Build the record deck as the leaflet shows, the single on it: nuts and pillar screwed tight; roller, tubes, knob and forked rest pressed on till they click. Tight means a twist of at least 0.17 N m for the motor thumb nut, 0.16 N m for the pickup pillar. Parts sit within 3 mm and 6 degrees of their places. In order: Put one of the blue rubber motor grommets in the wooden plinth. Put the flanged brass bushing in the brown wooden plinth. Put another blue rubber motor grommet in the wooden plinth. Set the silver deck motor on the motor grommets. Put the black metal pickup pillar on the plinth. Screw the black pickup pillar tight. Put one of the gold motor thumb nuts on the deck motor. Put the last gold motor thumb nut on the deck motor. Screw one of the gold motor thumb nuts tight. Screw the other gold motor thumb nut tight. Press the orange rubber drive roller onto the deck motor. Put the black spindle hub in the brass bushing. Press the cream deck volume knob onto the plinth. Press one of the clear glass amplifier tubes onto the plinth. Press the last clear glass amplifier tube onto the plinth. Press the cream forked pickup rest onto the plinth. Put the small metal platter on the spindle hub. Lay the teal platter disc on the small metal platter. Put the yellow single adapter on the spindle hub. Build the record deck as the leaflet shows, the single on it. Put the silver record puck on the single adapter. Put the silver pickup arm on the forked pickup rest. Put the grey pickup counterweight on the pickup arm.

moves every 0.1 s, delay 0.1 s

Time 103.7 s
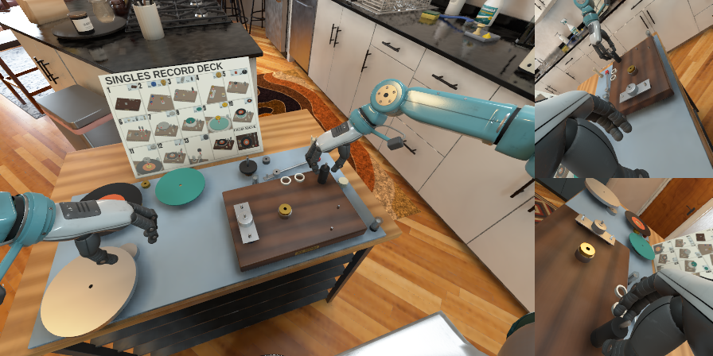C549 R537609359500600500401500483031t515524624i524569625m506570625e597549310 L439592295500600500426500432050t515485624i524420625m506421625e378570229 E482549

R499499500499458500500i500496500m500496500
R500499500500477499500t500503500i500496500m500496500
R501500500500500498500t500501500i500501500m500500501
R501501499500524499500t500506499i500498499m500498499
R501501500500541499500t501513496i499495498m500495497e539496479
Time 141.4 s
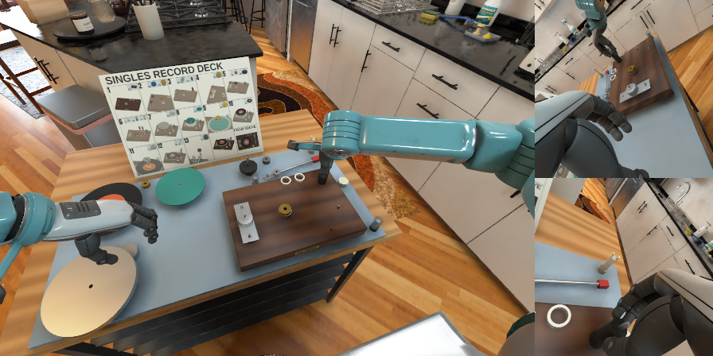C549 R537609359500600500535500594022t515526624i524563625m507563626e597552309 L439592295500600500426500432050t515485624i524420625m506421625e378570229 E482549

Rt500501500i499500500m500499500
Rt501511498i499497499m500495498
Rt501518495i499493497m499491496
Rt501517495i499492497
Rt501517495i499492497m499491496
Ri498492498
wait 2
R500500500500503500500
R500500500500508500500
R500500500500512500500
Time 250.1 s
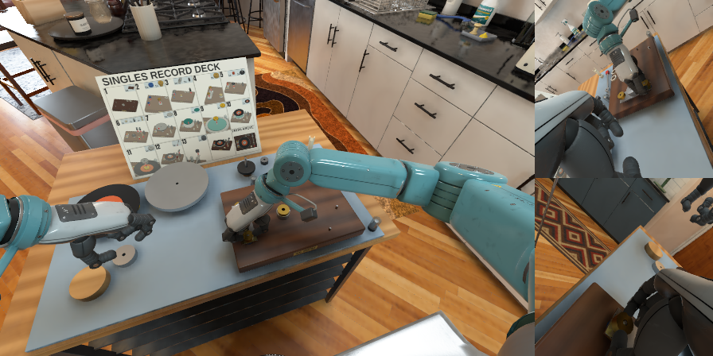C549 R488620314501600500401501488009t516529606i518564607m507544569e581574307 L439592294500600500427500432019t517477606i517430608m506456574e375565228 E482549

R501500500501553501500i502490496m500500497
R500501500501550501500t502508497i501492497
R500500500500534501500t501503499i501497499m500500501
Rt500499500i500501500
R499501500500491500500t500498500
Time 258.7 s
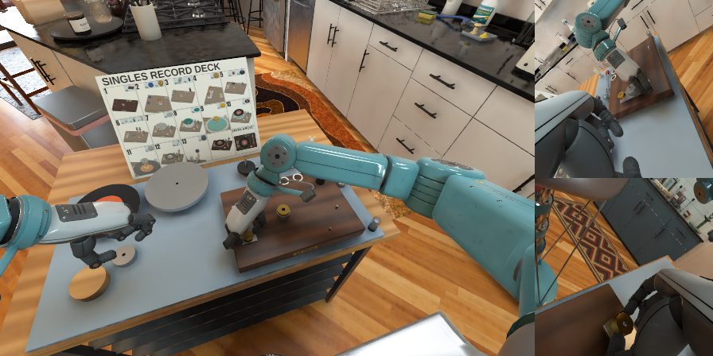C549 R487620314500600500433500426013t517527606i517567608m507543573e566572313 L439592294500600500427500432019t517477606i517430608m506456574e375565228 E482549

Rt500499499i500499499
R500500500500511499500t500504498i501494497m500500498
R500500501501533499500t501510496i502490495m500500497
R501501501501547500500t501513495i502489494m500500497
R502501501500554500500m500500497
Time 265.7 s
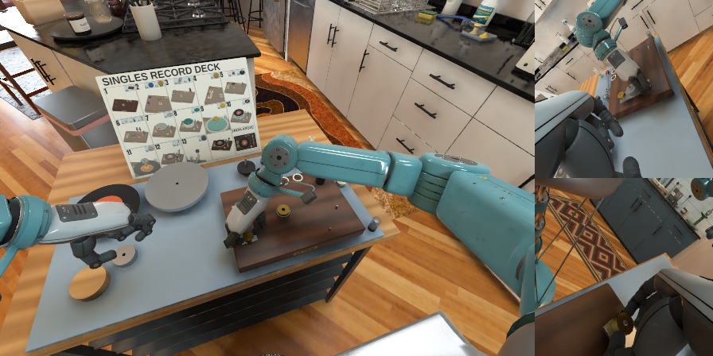C549 R487621314500600500430500428011t518528607i518565608m506543574e569570313 L439592294500600500427500432019t517477606i517430608m506456574e375565228 E482549

R499500500500491500500t499501499i500498499
R500500500t499506496i501493496m500501498
R500500500501504500500t500512494i502488493m500500497
R500500501501517500500t501513494m500500497
R500500501500530500500t501514494i502487494m500500497
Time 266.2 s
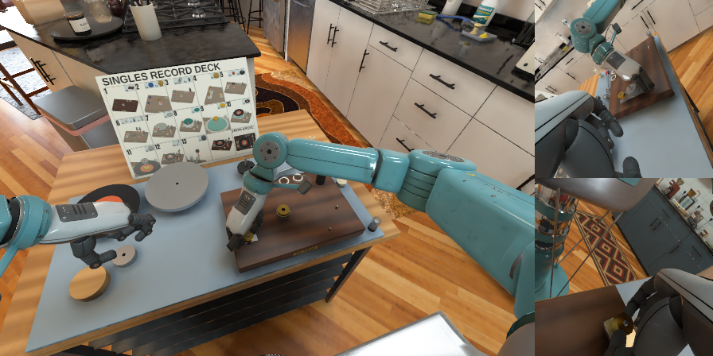C549 R487621314500600500428500430009t517529606i518563607m506543571e570570313 L439592294500600500427500432019t517477606i517430608m506456574e375565228 E482549

R500500501500537500500m500500497
R500500501500539500500m500500497
R500500501500540500500t502513494m500500497
R500500501500540500500t502512495i502488495m500500497
R501500501500541500500i502489495m500500497
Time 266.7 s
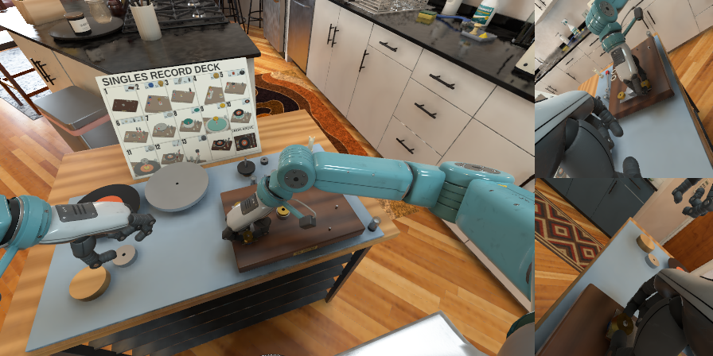C549 R488621314501600500401501487009t517529607i518563607m506543567e580572309 L439592294500600500427500432019t517477606i517430608m506456574e375565228 E482549

R501500501500541501500t502511495m500500497
R501500501500539501500t503510495i502490495m500501498
R500500501500534500500
R500500501500520500500t503509496i501491496m500501499
Rt504509496
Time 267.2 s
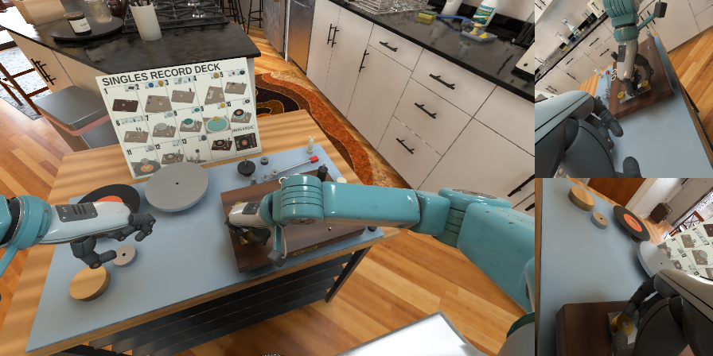C549 R488621314500600500414500552010t515529607i518563608m506544563e582581301 L439592294500600500427500432019t517477606i517430608m506456574e375565228 E482549

hold
Rt504508496i502492497
R500501500500501499500t503506497i501494497
R500501500500502499500t500502499i500498499
R500501499500499500500t499499500i499501500
R499501499500485500500t500498500i500502500
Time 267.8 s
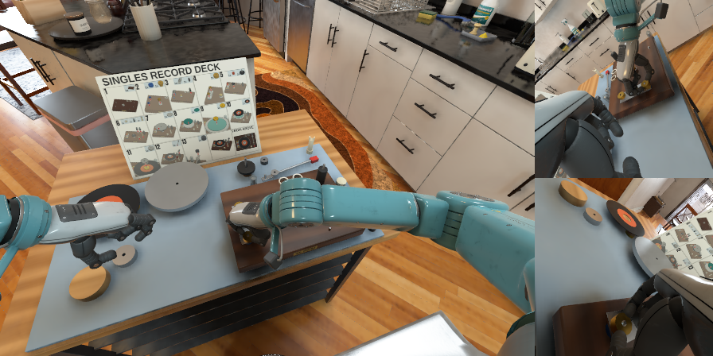C549 R488621314500600500415500553010t516529607i518563608m506545563e582581301 L439592294500600500427500432019t517477606i517430608m506456574e375565228 E482549

R499501500499469499500t500497500i500502500
R499501500499457499500t500497500i500502500
R499501501499451500500t500496500i499505500m500500502
R499500501499449500500t501496500i499506500m500499506
R499500500499450501500t502504500i500497501m500499511
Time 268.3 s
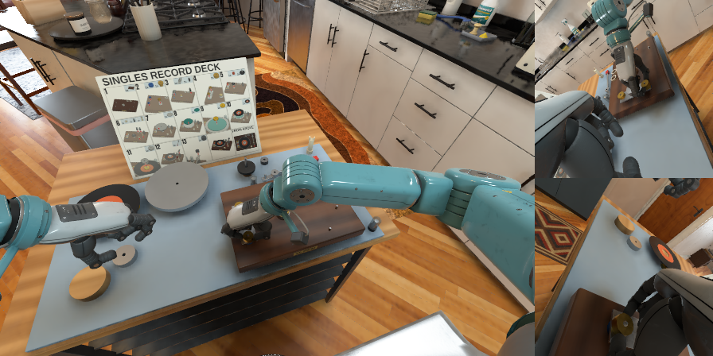C549 R488621314501600500401501488017t516524607i517567607m506545564e580571310 L439592294500600500427500432019t517477606i517430608m506456574e375565228 E482549

R499500499499454501500i501496501
R499500499500462500500i500501500
R500500500500478500500t500501499i500498498
Rt499504497i501491496m500500499
Rt500509496i503485494m500500497
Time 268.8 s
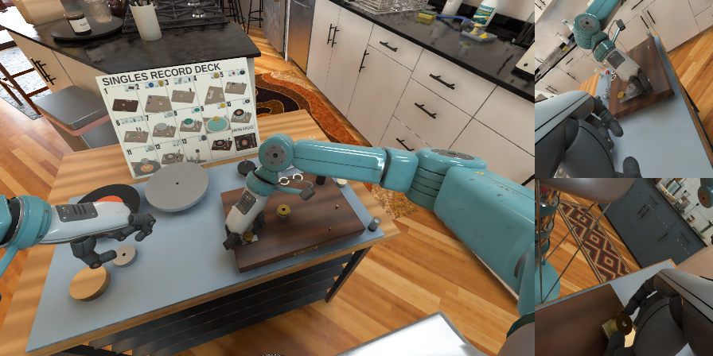C549 R487621314500600500427500432015t518527607i517570609m506544574e570569314 L439592294500600500427500432019t517477606i517430608m506456574e375565228 E482549

R501500500500503500500t501513495i504482492
R502500501500513500500t501513495i503483492m500500497
R502500501500525499500m500500497
R502500501501533499500m500500497
R502500500501538500500m500500497
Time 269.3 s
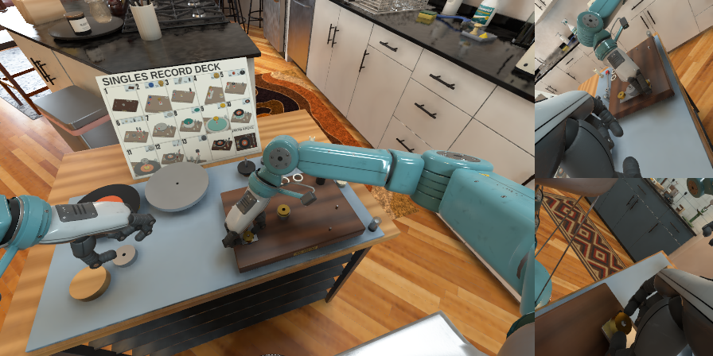C549 R487621314500600500412500452013t516528606i517568608m506544569e577570312 L439592294500600500427500432019t517477606i517430608m506456574e375565228 E482549

R503500500500540500500t503513495m500500497
R503500499500540500500t504513494m500500497
R501500499500527501500i502488495m500500497
hold
Rt506512495m500501498
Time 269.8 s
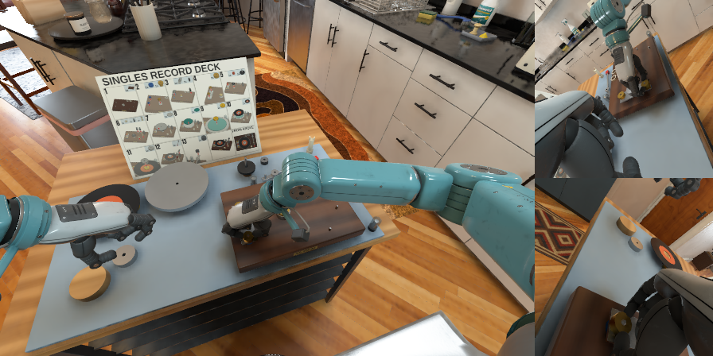C549 R488621315501600500400501507009t513530606i518563606m507544565e583572308 L439592294500600500427500432019t517477606i517430608m506456574e375565228 E482549

R500500500500500500500
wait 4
Rt505511495i502489494
Rt502505498i501494498
Rt500499500i500499500
Ri500501500
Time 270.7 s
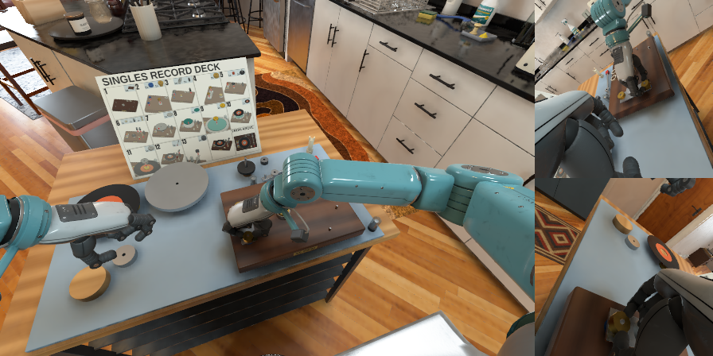C549 R488621315500600500400500508009t514530606i518563607m506545563e583572308 L439592294500600500427500432019t517477606i517430608m506456574e375565228 E482549

Rt500498500i500502500
Rt500497500i500503500
Rt500496500i500504500
Rt499496500i499504500
Rt501498500m500499505
Rt502499500m500498507
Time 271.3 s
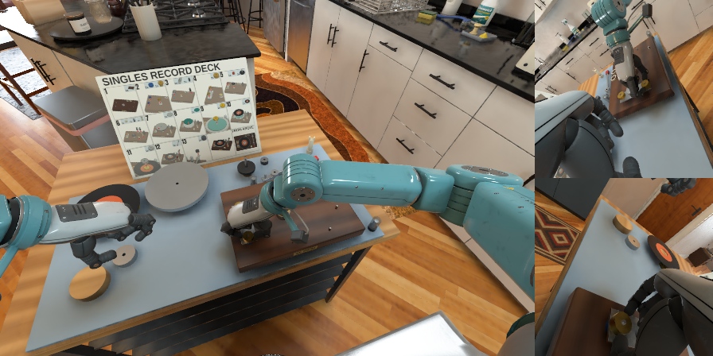C549 R488621315500600500400500508017t513525606i517568607m506545563e583572307 L439592294500600500427500432019t517477606i517430608m506456574e375565228 E482549

Rt503500500m500498507
R500500500500495500500m500500505
R500500500500487500500m500501504
R499500500500481500500t501500500
R499500500500480500500
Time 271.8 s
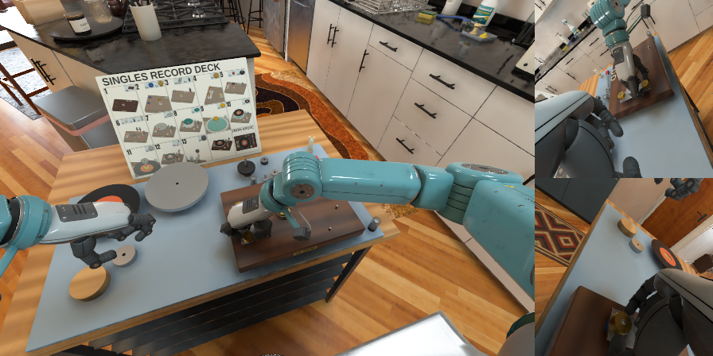C549 R488621315500600500400500496017t516524606i517569607m506543573e582570309 L439592294500600500427500432019t517477606i517430608m506456574e375565228 E482549

R499500500500485500500m500500501
hold
hold
hold
hold
R501500499t500503500i500497500
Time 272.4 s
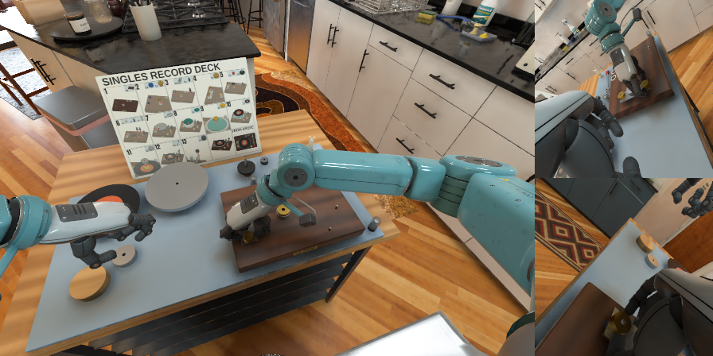C549 R487621315500600500402500478017t517524606i517569607m506543574e580570310 L439592294500600500427500432019t517477606i517430608m506456574e375565228 E482549

R502500497t501505500i501496500
R501500498500500501500i501496500
Ri500496501
R500500500t500502500i500496501
R500500500500501500500t500500499i500497499
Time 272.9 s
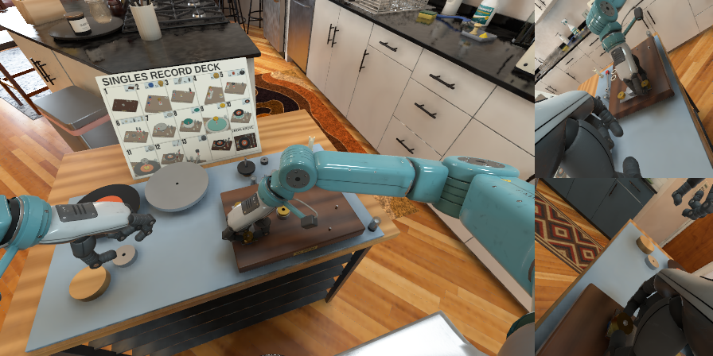C549 R488621314499600500402499478010t518529607i517564608m506543574e581570310 L439592294500600500427500432019t517477606i517430608m506456574e375565228 E482549

R500501500500507500500t501509495i502490494m500500498
R501501500500513500500t502517491i504484489m500500497
R501500500500516499500t502519491i504482489m500500497
R501500499500518499500t502521490i502479488m500500497
R501500499500519500500m500500497
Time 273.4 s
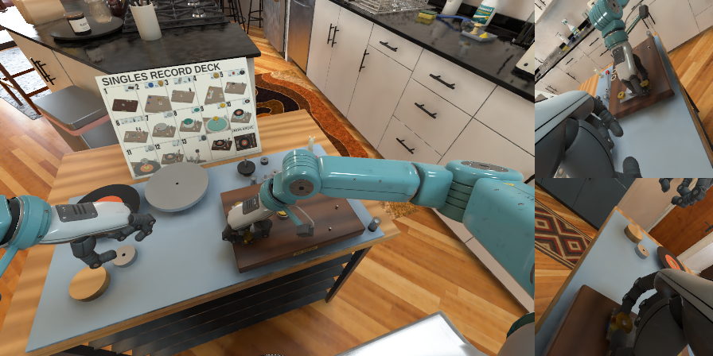C549 R488621314500600500400500497009t516530606i520564608m507544571e583571308 L439592294500600500427500432019t517477606i517430608m506456574e375565228 E482549

R501500502500519500500m500500497
R501500503500519500500t506521489m500500497
R501501504501517500500
R501501504501511500500t508521489m500500497
hold
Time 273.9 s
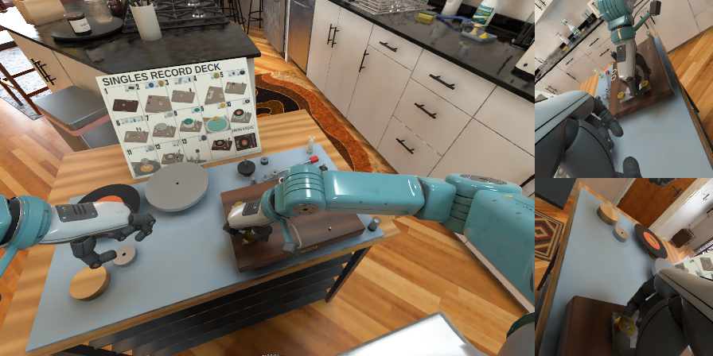C549 R488621313500600500404500528009t512530606i517564608m507544566e584576305 L439592294500600500427500432019t517477606i517430608m506456574e375565228 E482549

hold
Rt507516492i503483490m500501499
Rt503506498i501494498m500501500
Rt500499500i500501500m500500501
hold
Rt499498500i500502500
R501500501500501500500t499497500i499503500
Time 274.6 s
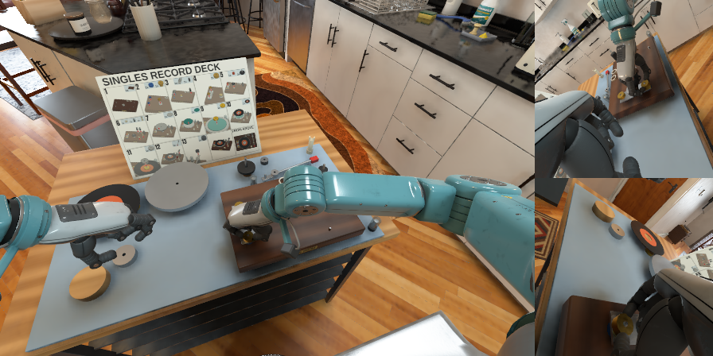C549 R488621314500600500404500529011t512529607i518565608m507544565e584576305 L439592294500600500427500432019t517477606i517430608m506456574e375565228 E482549

Rt500495500i499506500m500500501
Rt503497500m500500502
Rt504498500i500504500m500500503
Rt504500500m500498507
R500501499500498500500i500501499m500498508
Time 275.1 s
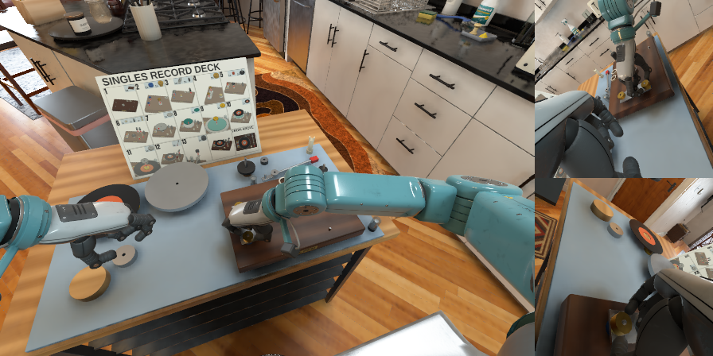C549 R488621314500600500405499530018t515524607i517571608m507544568e584576305 L439592294500600500427500432019t517477606i517430608m506456574e375565228 E482549

R499501499500490500500m500500507
R499500500500481500500t501500500i500499500m499502506
R500500501500474500500m500502501
R500500500499470500500i500498500m500501498
R499500500499472500500
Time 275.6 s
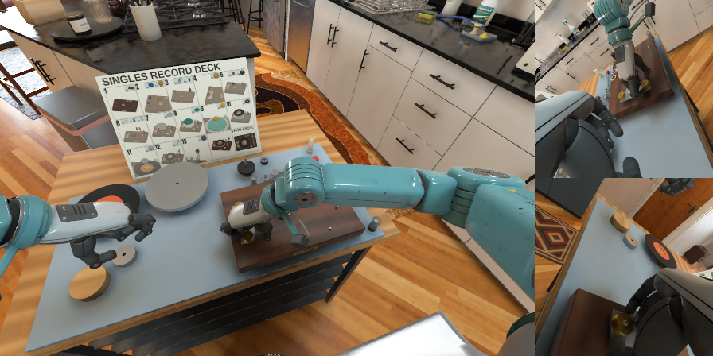C549 R488621314500600501400500506018t517524607i517571608m506544577e584572307 L439592294500600500427500432019t517477606i517430608m506456574e375565228 E482549

R499500500500476500500
R499499500500485500500
hold
R500500500
hold
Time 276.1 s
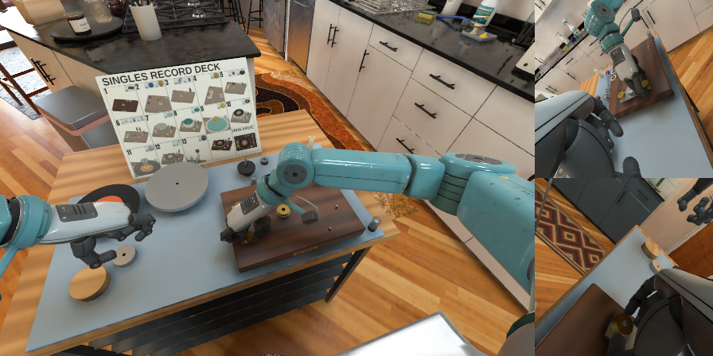C549 R488621314500600500404500471018t517524607i517570607m506544575e580569311 L439592294500600500427500432019t517477606i517430608m506456574e375565228 E482549

hold
hold
R501500500
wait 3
R500501501
Rt500502500i500498500
R499500500t501504500i501495501
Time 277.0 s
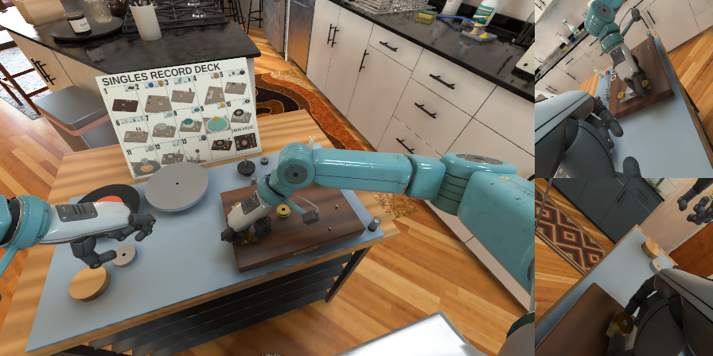C549 R488621314500600500404500472018t517524607i517569607m506544574e580569311 L439592294500600500427500432019t517477606i517430608m506456574e375565228 E482549

Rt501504500
Rt500503500i500495500
Rt500502500i500495500
Rt500502498i501496498m500500499
Rt501510495i502489494m500500497
Rt502518491i504483489
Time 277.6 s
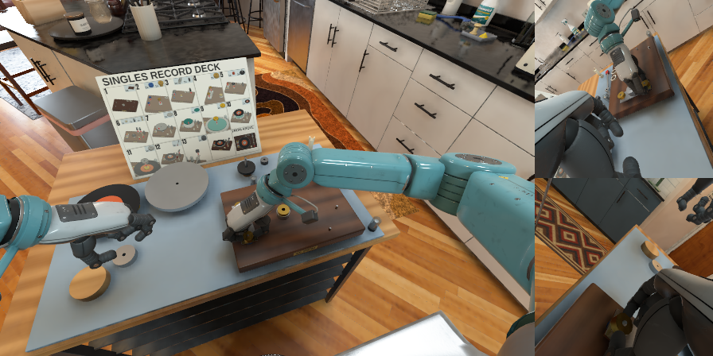C549 R488621314500600500404500472011t517528606i518564608m506544574e580569311 L439592294500600500427500432019t517477606i517430608m506456574e375565228 E482549

Rm500500497
Rm500500497
R501500500500501500500i504482490m500500497
R501500500500505500500t502518491i504481489m500500497
R500500500500510500500m500500497
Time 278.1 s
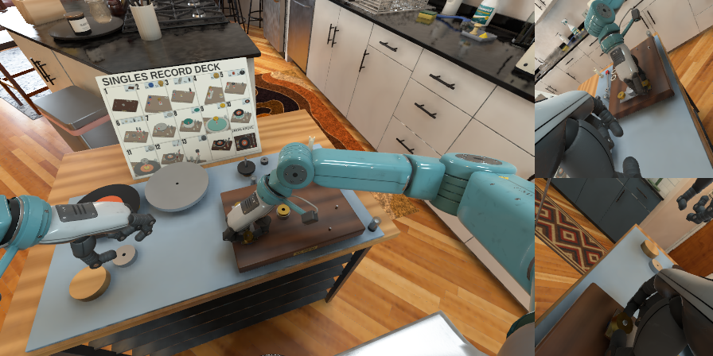C549 R488621314500600500403500475010t517529606i518564608m506544568e581569310 L439592294500600500427500432019t517477606i517430608m506456574e375565228 E482549

R500500501500514500500i504481488m500500497
R500500501500516500500
R501500501500515500500m500500497
R501500501500513500500
R500500501500508500500
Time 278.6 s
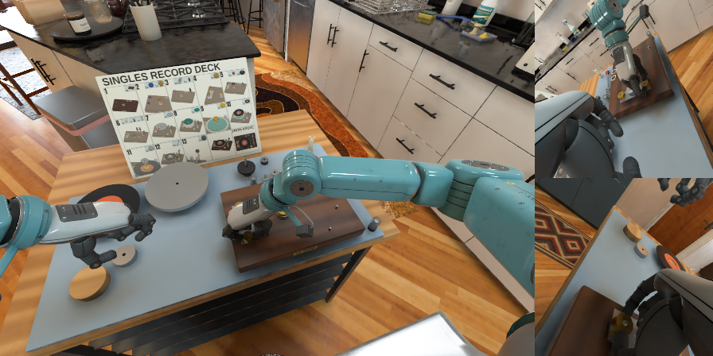C549 R488621314500600500400500500009t514530606i519563608m506544564e583571308 L439592294500600500427500432019t517477606i517430608m506456574e375565228 E482549

Rm500501499
hold
hold
R501500501501506500500
R501500501501512500500t507518490
R501500501500514500500
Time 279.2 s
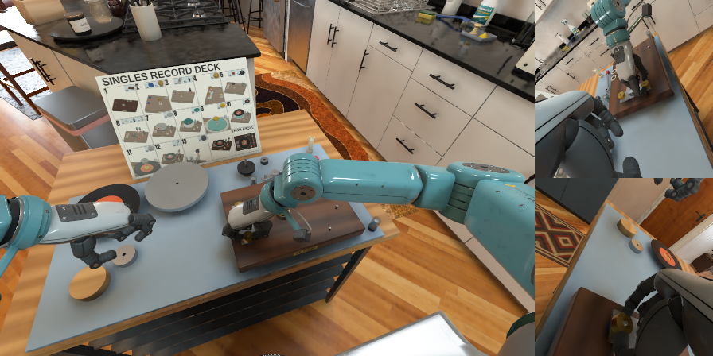C549 R488621314500600501400500508009t513530606i520563608m506545563e584572307 L439592294500600500427500432019t517477606i517430608m506456574e375565228 E482549

R501500501500514500500e501503497
R501500501500509500500
R501500501500504500500
hold
hold
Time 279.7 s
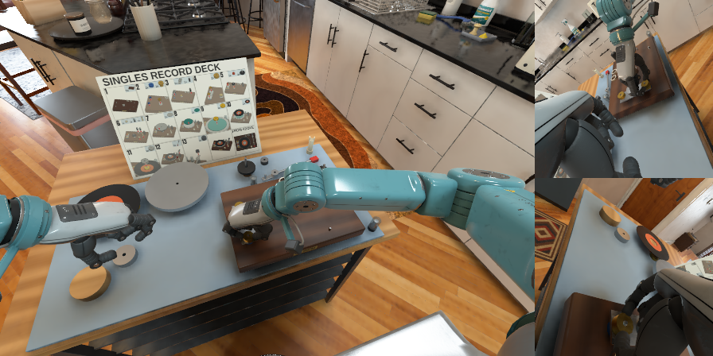C549 R488621314500600500403499523009t513531606i520564608m506545563e584573306 L439592294500600500427500432019t517477606i517430608m506456574e375565228 E482549

R501501501500505500500t509518490
R501501501500509500500
R501501501500510499500
R501501501500510499500
R501501501500507500500
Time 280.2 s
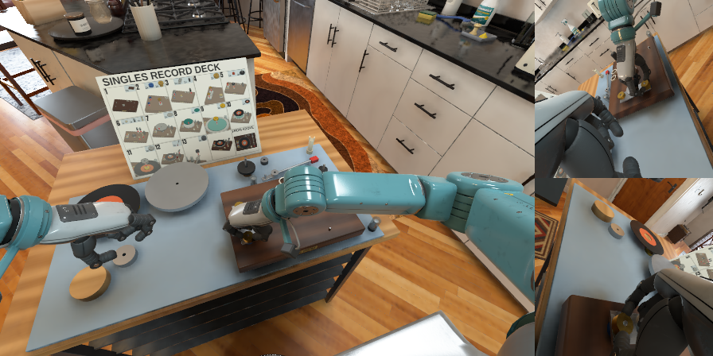C549 R488621314500600500405500532009t513531606i520564608m506545563e584575305 L439592294500600500427500432019t517477606i517430608m506456574e375565228 E482549

hold
Rt511518490
hold
Rt508514492i501484491
Rt503505498i500495498
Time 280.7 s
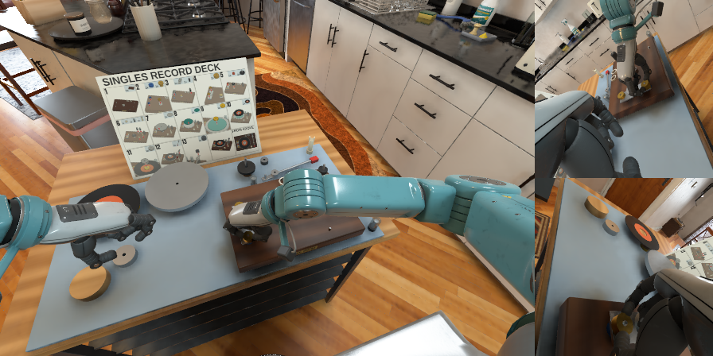C549 R488621314500600500406499535009t513530606i520564608m506545563e584576305 L439592294500600500427500432019t517477606i517430608m506456574e375565228 E482549

Rt500499500i500501500
Rt499498500
Rt499497500i500502500
Rt499497500i500502500
Rt500496500i500505500m500500502
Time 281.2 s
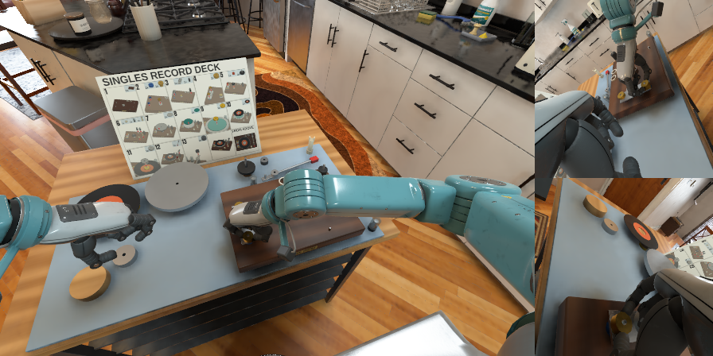C549 R488621315500600501407499537012t513528606i520566608m506545563e584576305 L439592294500600500427500432019t517477606i517430608m506456574e375565228 E482549

Rt502497500i498504500m500500503
Rt503498500m500499509
Rt503499500m500499507
Rt502500500i499500500m500498509
Rm500500508
